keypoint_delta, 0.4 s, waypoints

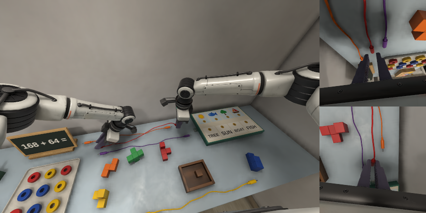R 101 481 359, 1 99 10, 4 -10 99, 11. L -320 528 269, -69 71 -16, 24 0 -97, 22. Base. Camera 568, 0 69 72, 100 0 0

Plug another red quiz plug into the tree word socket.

R500500500500499511499501489 L499524500501500500501500501 B500500500
